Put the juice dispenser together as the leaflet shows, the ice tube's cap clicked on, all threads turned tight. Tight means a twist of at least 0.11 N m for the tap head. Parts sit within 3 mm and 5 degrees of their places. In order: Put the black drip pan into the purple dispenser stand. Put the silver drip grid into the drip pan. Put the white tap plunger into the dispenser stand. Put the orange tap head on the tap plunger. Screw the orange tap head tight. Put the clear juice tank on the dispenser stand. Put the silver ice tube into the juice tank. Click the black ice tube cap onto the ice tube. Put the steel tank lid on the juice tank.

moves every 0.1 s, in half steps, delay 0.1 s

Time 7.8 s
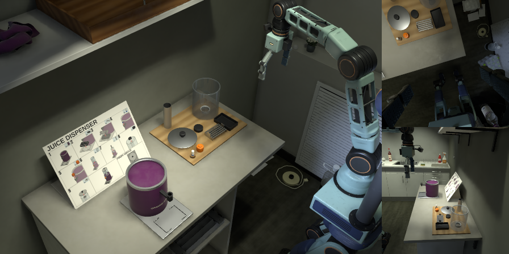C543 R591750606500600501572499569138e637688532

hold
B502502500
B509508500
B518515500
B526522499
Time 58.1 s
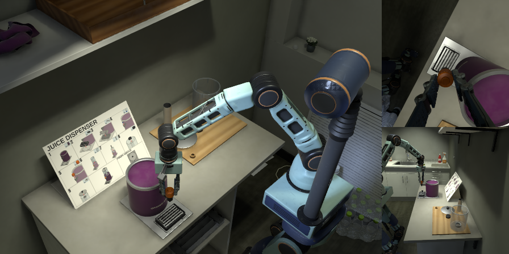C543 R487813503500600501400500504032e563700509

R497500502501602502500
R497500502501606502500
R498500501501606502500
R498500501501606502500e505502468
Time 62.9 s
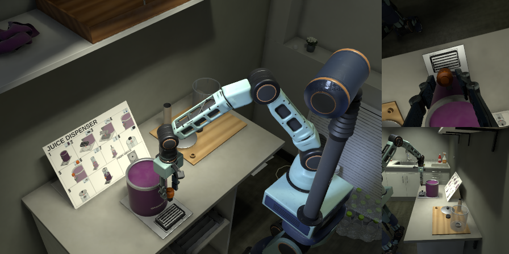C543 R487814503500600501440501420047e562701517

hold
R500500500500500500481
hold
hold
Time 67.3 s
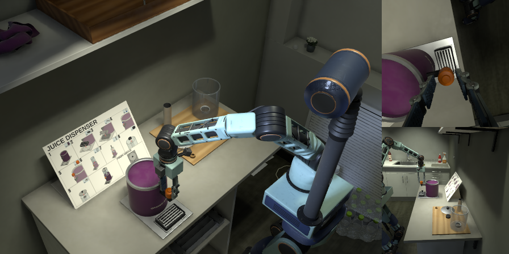C543 R487814503500600502577501436047e564708480

R501500502499396498500
R502500499501392497500
R500500500502390499500e501490526
R500500500500390500500
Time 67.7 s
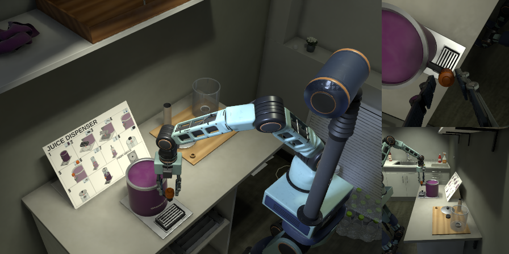C543 R487814503500600502598500519047e564704488

R502500499499392498500
R500500500499392498500
R500500500500392500500
R500500500502392499500
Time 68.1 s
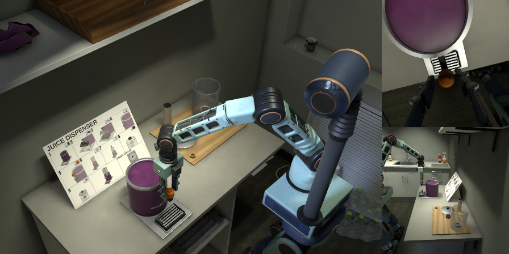C543 R487814503499600501553499585047e564702495

R501500502501392497500e498496521
R500500500501392497500
R500500500499390498500
R500500500499392498500
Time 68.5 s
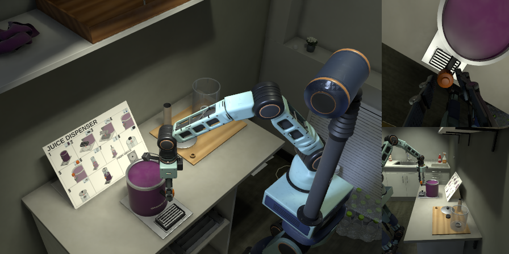C543 R487814503500600502485498599047e563701499

R500500500500390500500
R500500500500390500500
R500500500500392500500
R500500500499392498500
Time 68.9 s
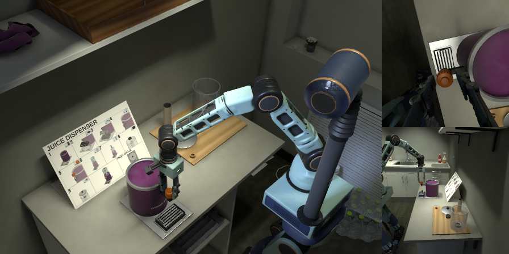C543 R487814503499600501412499547047e563700507

R500500500501392497500e496500519
R501500502502392499500
R502500499500394500500
R500500500499394498500
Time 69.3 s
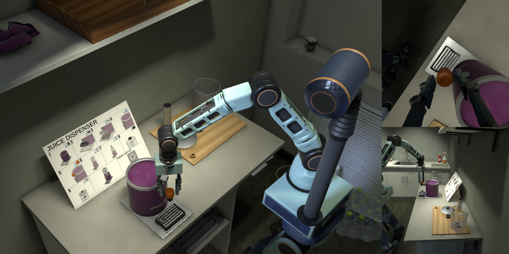C543 R487814503500600502402500478047e562700511

R500500500499390498500
R500500500500398500500
R500500500500438500500
hold
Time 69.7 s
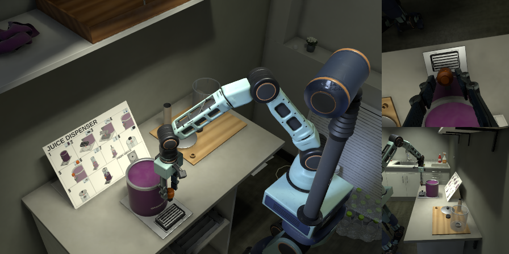C543 R487814503499600502444501417047e562701518

hold
R500500500500500500481
hold
hold
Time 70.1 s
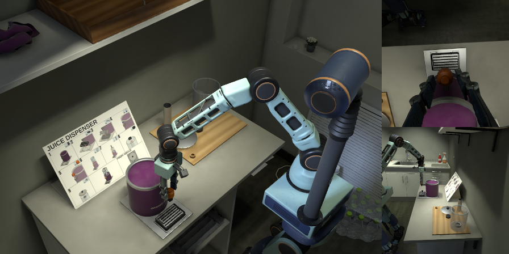C543 R487814503500600502448501415039e561701518

hold
hold
hold
R500500500500508500500
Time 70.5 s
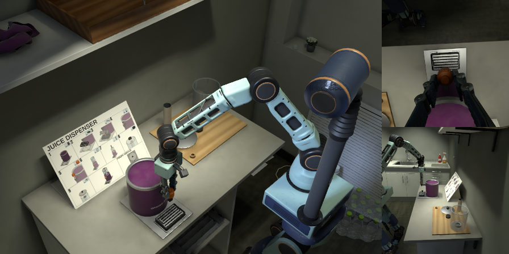C543 R487814503500600502448501415033e561701518

R500500500500544500500
R500500500500580500500e504498473
R500500500500598500500
R499500498501602502500
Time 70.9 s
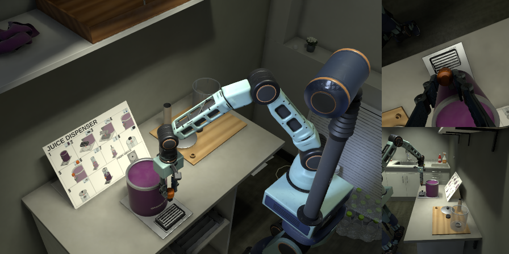C543 R487814503500600501418501443033e562701516

R499500498501602502500
R499500498499602503500
R499500498499602503500
R496500498501602502500
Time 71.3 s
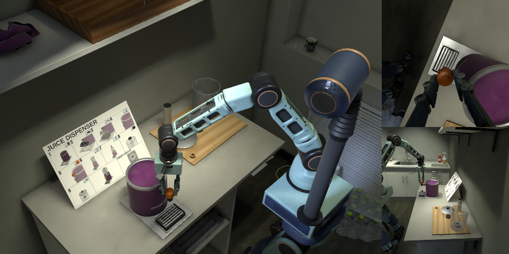C543 R487814503500600501401500516033e562700510

R496500498501602502500e502500467
R496500498501602504500
R496500498501602504500
R494500499499602503500
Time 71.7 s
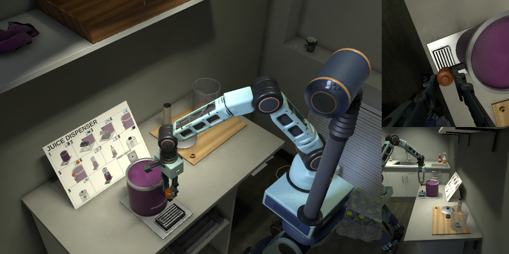C543 R487814503500600501440499580033e563700504

R494500499501604502500
R494500499502604503500
R493500500502602503500e503506466
R494500502502602503500
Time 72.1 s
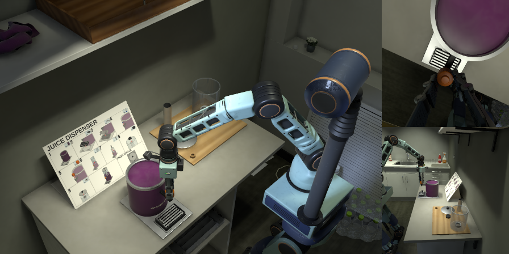C543 R488815503501600501523499597033e563702497

R494500502502602503500
R494500502502602503500
R494500502501602502500
R495500503501602502500
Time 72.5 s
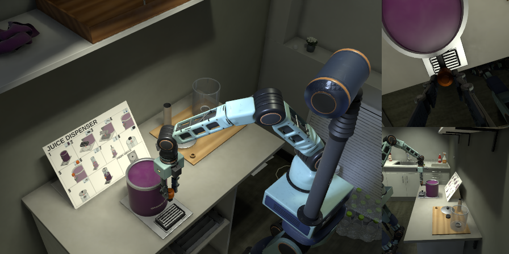C543 R487815503501600501584499554033e563703492

R495500503502604503500e502512464
R495500503502596503500
R496500501501560502500
hold
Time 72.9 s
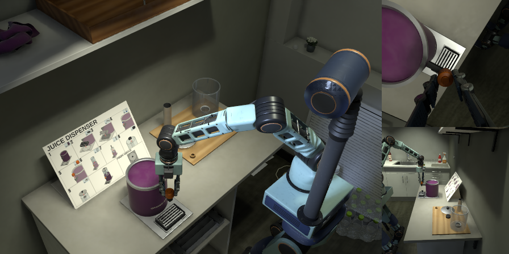C543 R487815503500600502600500494033e564705486

hold
hold
R496500501499502503510
hold
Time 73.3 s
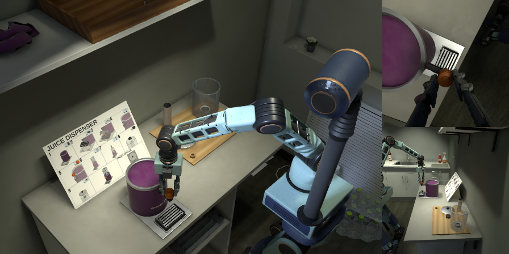C543 R487815503500600502600500492036e564705486

R500500500500502500500
hold
R500490500
R500470500
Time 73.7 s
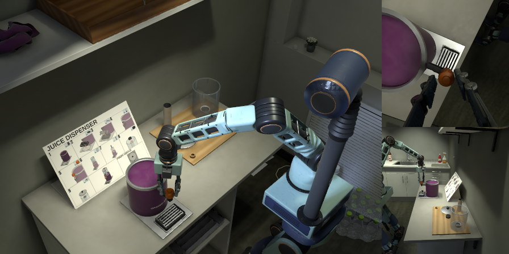C543 R487814503500600502600500491043e564705486

R502452511
R509442528
R517452554
R528476580502500499500
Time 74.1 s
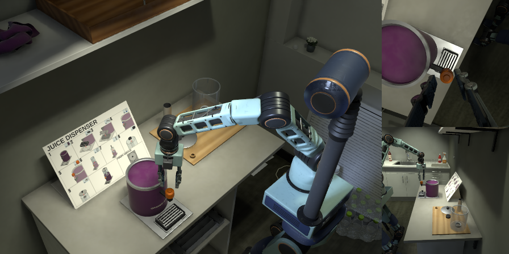C543 R489803509499600502600501491043e569700490

R534494598502500499497e509484528
R535498600503500501500e508486529
R535498600504500499500
R535498600
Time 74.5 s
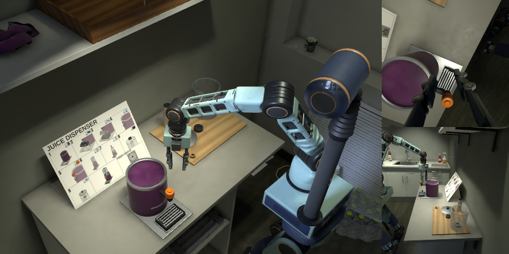C543 R496802531500600504600501491040e571697497

R532498599
R533498601504500499500
R534498598
R534498598504500499497
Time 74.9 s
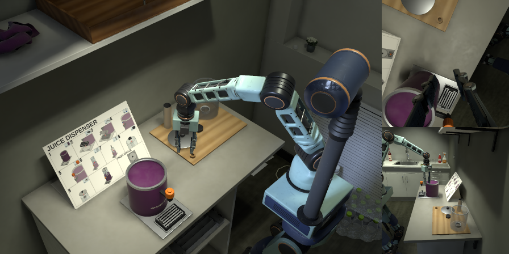C543 R504802552500600505600501491040e571695505

R534498598
R534498598
R534498598504502499500e485508532
R534498598e485510532
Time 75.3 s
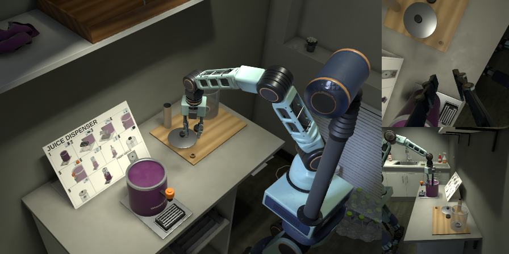C543 R511801574500600507600500491037e569696513

R532498599e486510539
R534498603503500501497
R535500600504500499500
R534498598
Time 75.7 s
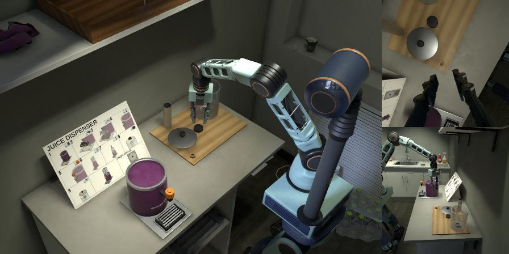C543 R519801596501600509600500491034e566698523

R532498597504500499500
R535498600
R534498598503500501500
R533498601504500502500
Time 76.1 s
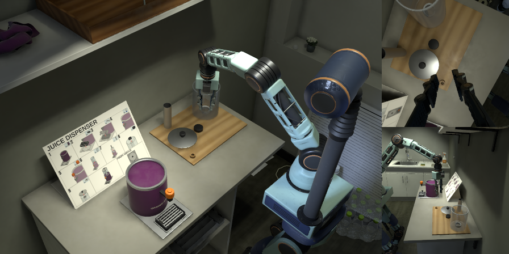C543 R526800617501599510600500491034e563703536

R532498599506500501497
R534498598e492534559
R534498598
R535498600504500499500
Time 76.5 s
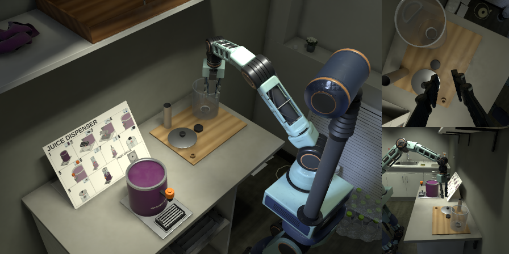C543 R533800636501599512600500491031e562708546

R535498600
R532498597
R531504595503500501497
R530514586506500501500
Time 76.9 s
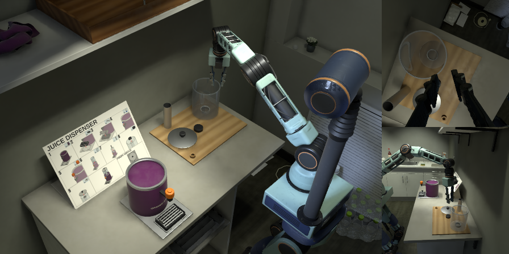C543 R541800660502599513600500491029e565721567

R521522566
R511528536
R503526515
hold
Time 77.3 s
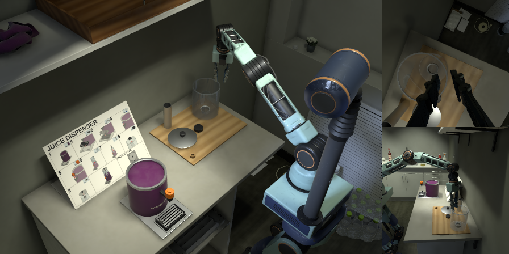C543 R544805670501599515600500491028e567728575

hold
hold
hold
R500518500500502500500
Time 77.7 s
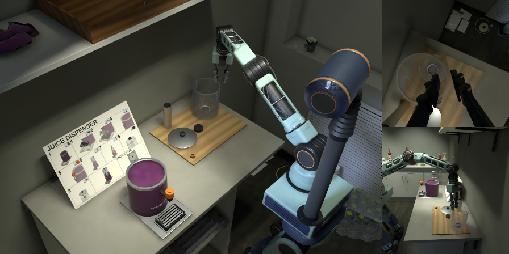C543 R544805670501599515600500491028e567728575

R500536500497502499500
R500550500
R499550503499502498500
R501542502
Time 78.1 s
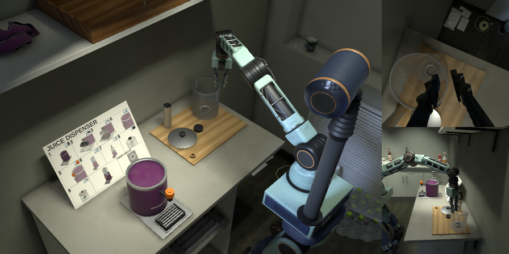C543 R544815670502599514599500489028e566732576

R501532504
R502524503
R499518503
R499510503
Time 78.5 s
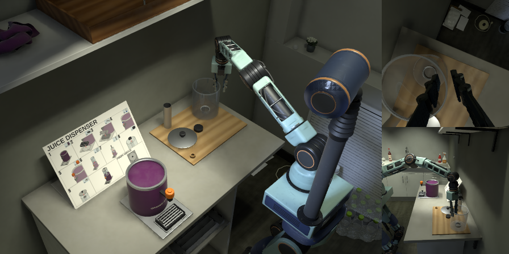C543 R544821671502599514599499489028e565735577

hold
hold
R499498498498500501472
hold
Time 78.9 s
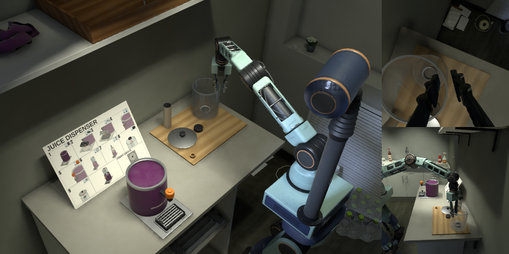C543 R544821671502599513599500489026e565735578

hold
hold
hold
hold
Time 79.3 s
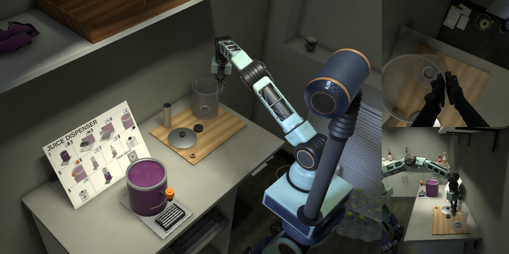C543 R544821671502599513599500489004e566735578

R501498502
R501488502
R500474500
R500458500
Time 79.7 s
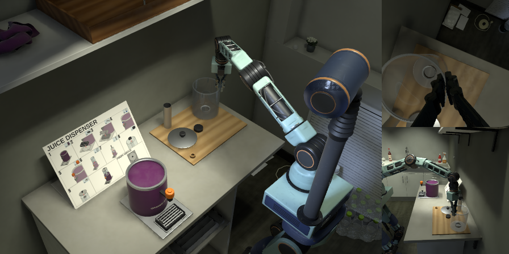C543 R544819671503599513599499489003e566735578

R500452500
R500456500502500503500e500484493
R500468500
R499482498
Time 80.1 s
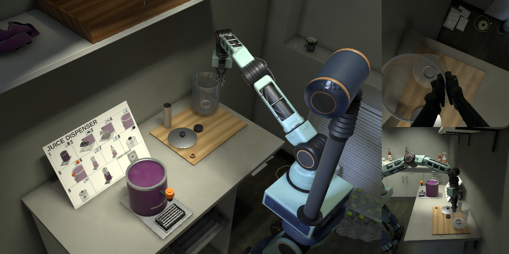C543 R544810671502599514599500489003e566732577

hold
hold
R491484487
R481472469498496501500
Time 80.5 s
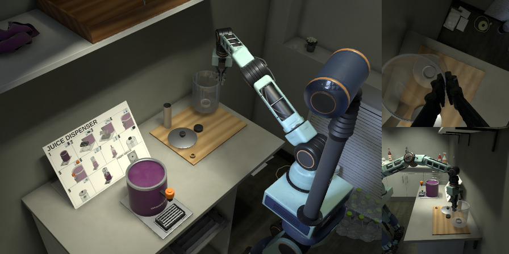C543 R544809670502599514599500489003e566731575

R467462445500486500500
R457462427500476500500
R451460417498472501500
R451462415497470502500
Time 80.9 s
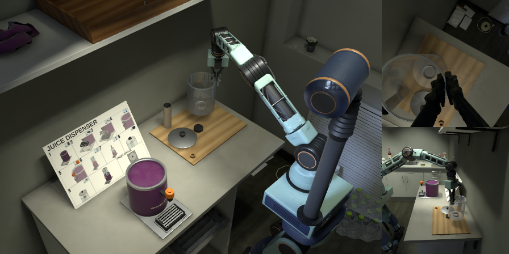C543 R535801655500599514600499504003e563719563

R451464415497468502500
R448464414498468501500
R447462413497468499500
R449462411497470499500
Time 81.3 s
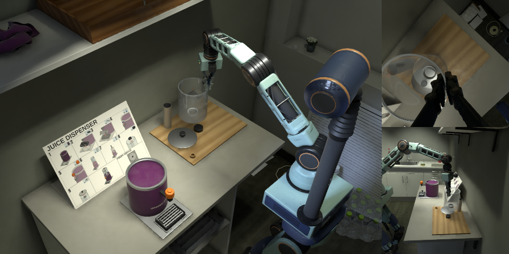C543 R524794637498599512596499529003e564709550

R450464413497470502500e504470449
R450464413497468502500e505474451
R447462413498468501500e508474456
R448462414498470501500e512474460
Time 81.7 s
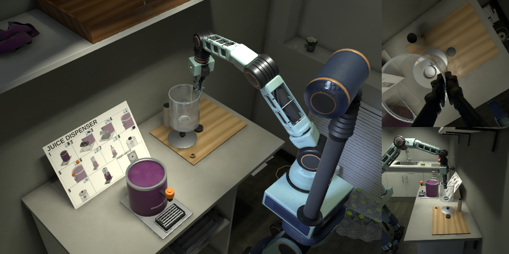C543 R513786618495599510586499550003e565703539

R450462413498470501500
R450464413499468503500
R450464413499468503500
R450464413497470502500
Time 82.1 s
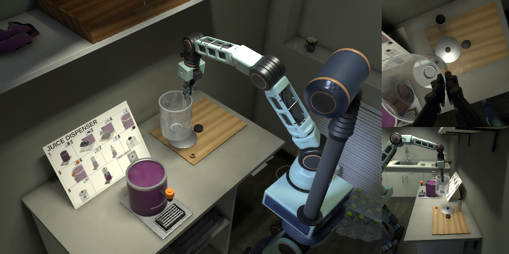C543 R502778599493599509572499569003e568698530

R448464414497470502500
R448462414499468503500
R450464413499468503500
R450468413498470504500
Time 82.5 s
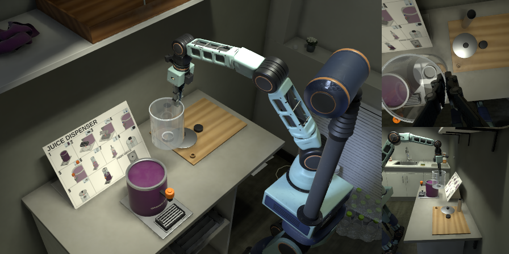C543 R490771580491599507554499584003e569697525

R447476413499470503500
R447482408499468503500
R447494408499472503500
R448504410498476501500e475516474
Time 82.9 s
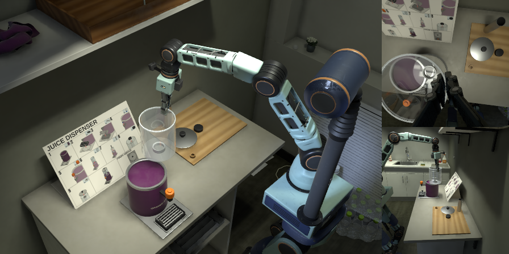C543 R478767560488599506533499594003e567697520

R451514417498484501500
R455520424498492501500
R468518442497496502500
R478512461
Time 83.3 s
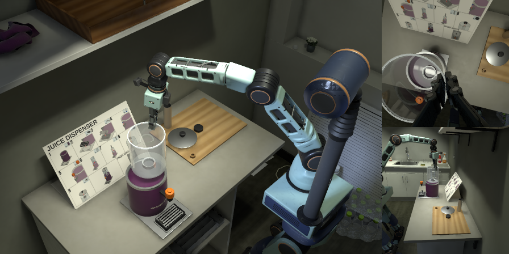C543 R469771544488599505525499597003e561701514

R491504484498500501500
hold
R500496500
hold
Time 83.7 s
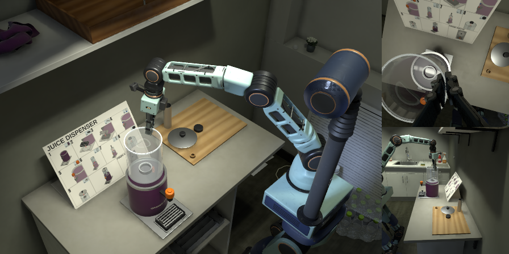C543 R468772542487599505525499597003e561702514

R500500500497500499500
R503510501
R503518501497500499500
R502520499
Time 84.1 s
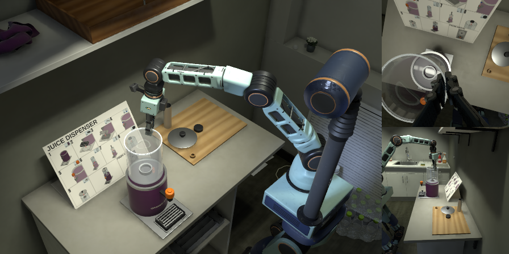C543 R468774542488599504525499597003e560702514

R502518499
R500516500
R500514500
R502508499
